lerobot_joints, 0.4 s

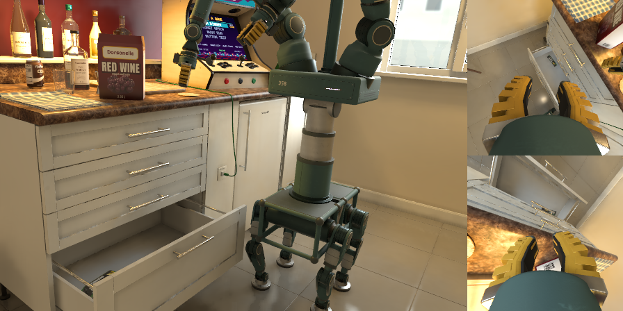R joints 26 28 -13 121 16 7 -3, 446 -419 795, 29 3 -96, 75 62 25, 26. L joints -45 32 -12 123 68 -8 105, 494 -107 967, 53 -38 -76, -58 -82 0, 41. Torso joints 221. Camera 1549 598 936, -79 -54 -28, -58 81 6
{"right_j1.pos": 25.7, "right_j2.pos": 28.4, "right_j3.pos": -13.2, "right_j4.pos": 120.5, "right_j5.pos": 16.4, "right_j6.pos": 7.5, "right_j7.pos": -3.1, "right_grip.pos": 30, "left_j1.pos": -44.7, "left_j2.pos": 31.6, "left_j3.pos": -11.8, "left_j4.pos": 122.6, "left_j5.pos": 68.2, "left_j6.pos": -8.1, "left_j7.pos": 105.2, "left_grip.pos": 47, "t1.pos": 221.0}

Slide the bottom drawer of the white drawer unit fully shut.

{"right_j1.pos": 24.3, "right_j2.pos": 42.1, "right_j3.pos": -9.0, "right_j4.pos": 123.0, "right_j5.pos": 20.8, "right_j6.pos": -13.9, "right_j7.pos": 1.3, "right_grip.pos": 9, "left_j1.pos": -45.7, "left_j2.pos": 29.4, "left_j3.pos": -15.5, "left_j4.pos": 124.9, "left_j5.pos": 67.5, "left_j6.pos": -6.2, "left_j7.pos": 104.7, "left_grip.pos": 45, "t1.pos": 220.4}
